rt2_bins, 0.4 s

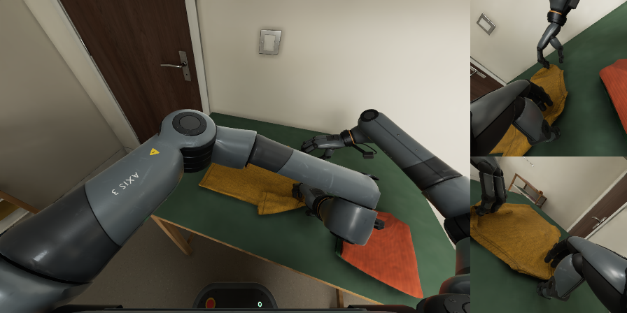R 593 -324 36, 6 23 -97, 25 94 24, 43, tips 17 17 124, 26 76 124, 6 76 125, -15 77 121. L 386 -240 35, 14 0 -99, -99 -1 -14, 43, tips 17 -17 123, 26 -76 124, 6 -77 124, -15 -76 121. Base. Head 0 46. Camera 131 0 524, 70 0 -72, 0 -100 0

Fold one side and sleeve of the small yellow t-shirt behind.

0 127 126 137 124 130 124 142 128 128 128 128 128 128 128 128 128 128 128 128 127 126 148 128 128 128 140 128 128 128 128 128 128 128 128 128 128 128 128 128 128 128 128 128
